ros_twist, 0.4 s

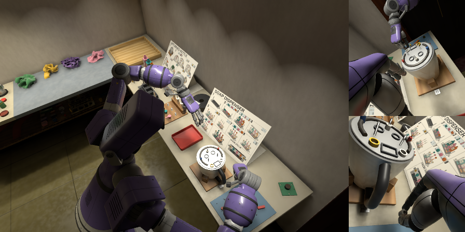R 523 -209 116, 0 0 -100, 50 87 0, 1, tips 15 34 124, 17 57 125, 7 44 65, -10 41 57. L 486 149 264, 0 0 -100, -17 98 0, 96, tips 15 12 123, 21 -106 124, 4 -106 125, -13 -107 122. Base. Camera 111 -538 1151, 25 63 -74, 87 -48 -11

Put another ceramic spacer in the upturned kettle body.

right_twist: {linear: {x: -0.022, y: 0.159, z: 0.166}, angular: {x: 0.00, y: 0.00, z: 0.00}}
right_gripper: {position: 0.000}
right_thumb: {thumb_x: 0.000, thumb_y: 0.000, thumb_z: 0.000}
right_index: {index_x: 0.000, index_y: 0.000, index_z: 0.000}
right_middle: {middle_x: 0.000, middle_y: 0.001, middle_z: -0.004}
right_ring: {ring_x: 0.000, ring_y: 0.000, ring_z: 0.000}
left_twist: {linear: {x: 0.000, y: 0.000, z: 0.000}, angular: {x: 0.00, y: 0.00, z: 0.00}}
left_gripper: {position: 0.096}
left_thumb: {thumb_x: 0.000, thumb_y: 0.000, thumb_z: 0.000}
left_index: {index_x: 0.000, index_y: 0.000, index_z: 0.000}
left_middle: {middle_x: 0.000, middle_y: 0.000, middle_z: 0.000}
left_ring: {ring_x: 0.000, ring_y: 0.000, ring_z: 0.000}
cmd_vel: {linear: {x: 0.000, y: 0.000}, angular: {z: 0.000}}
